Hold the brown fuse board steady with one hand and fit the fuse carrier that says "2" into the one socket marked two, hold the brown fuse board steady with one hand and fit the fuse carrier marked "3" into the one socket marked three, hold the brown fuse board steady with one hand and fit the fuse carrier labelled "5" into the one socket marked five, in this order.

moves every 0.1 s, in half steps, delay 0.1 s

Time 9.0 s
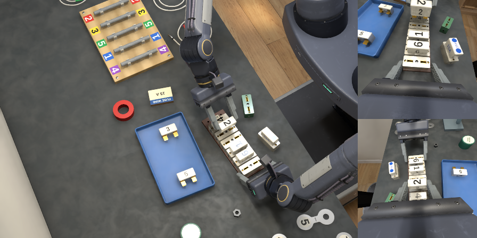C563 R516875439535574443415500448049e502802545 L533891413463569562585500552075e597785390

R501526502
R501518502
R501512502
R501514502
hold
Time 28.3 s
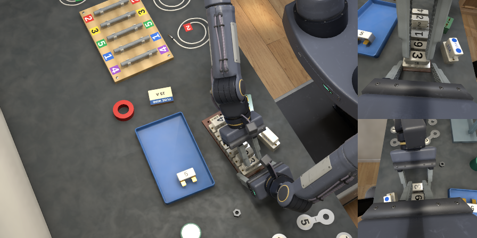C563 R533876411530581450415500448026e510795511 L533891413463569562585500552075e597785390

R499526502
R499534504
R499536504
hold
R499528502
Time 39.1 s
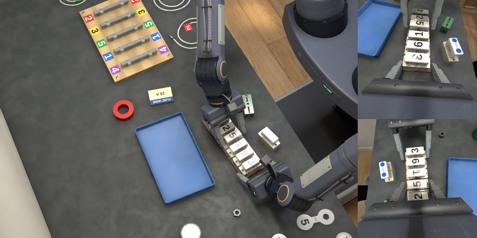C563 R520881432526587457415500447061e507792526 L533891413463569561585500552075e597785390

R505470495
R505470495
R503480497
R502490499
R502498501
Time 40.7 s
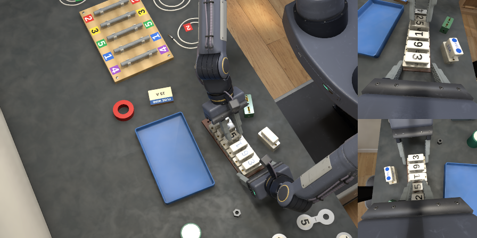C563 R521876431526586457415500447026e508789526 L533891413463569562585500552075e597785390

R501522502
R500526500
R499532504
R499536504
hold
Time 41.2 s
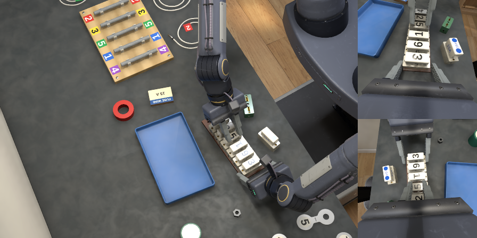C563 R521878431527586456415499447026e507791526 L533891413463569561585500552075e597785390

hold
L501498502500500500519
hold
hold
hold
hold
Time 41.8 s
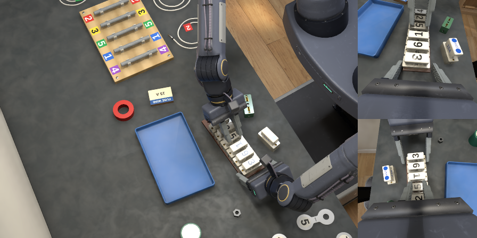C563 R521878431527585456415500447026e507792526 L533891413463569561585500552086e597785390

hold
L501498498
R501522502 L501492498
R501512502 L501484498
R501494504 L502470499
R498472506502500501532 L505456497500500500506
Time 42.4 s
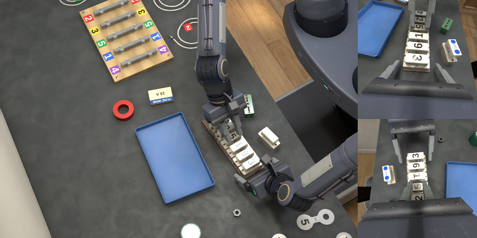C563 R521878431527586456415500447026e507791526 L533890413463569561585500552094e597784390

R497442510 L508438492
R494420515499500502540 L512426485500500500516
R490412522499500502540 L519418474
R487408526500500500540 L523418467
R485414527500500500540 L524426465
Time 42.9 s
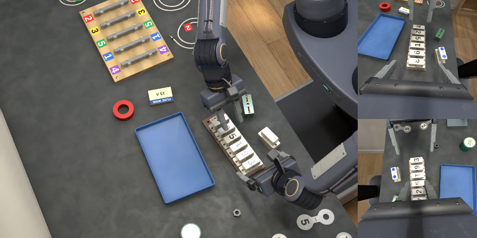C563 R519859435526586457415500448052e512781534 L537870407462570561585500552110e606771396

R487428526500500500540 L521438468
R491450518500500500540 L514454477
R493466512500500500530 L510468484
R498484508 L506486493
R499494504
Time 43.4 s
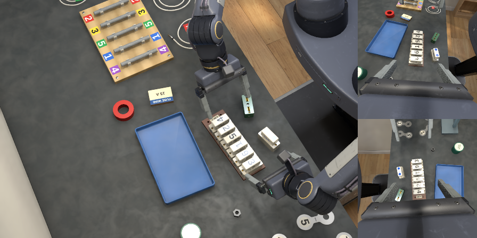C563 R516847439526586457415499448110e515776539 L540860401463570561585500552110e611767398

hold
R502500501
hold
hold
hold
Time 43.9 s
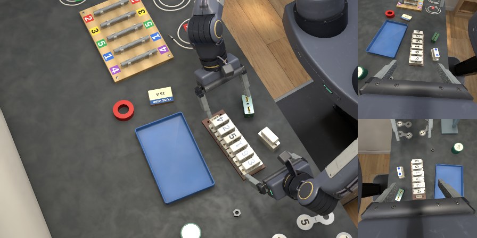C563 R516847439526586457415500448110e515776539 L540860401463569561585500552110e611767398

R502500501
hold
hold
hold
hold
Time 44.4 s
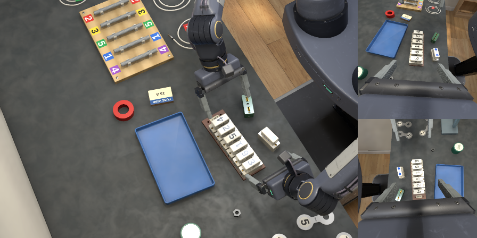C563 R517847439526586457415500448110e515776539 L540860401463569561585500552110e611767398

done
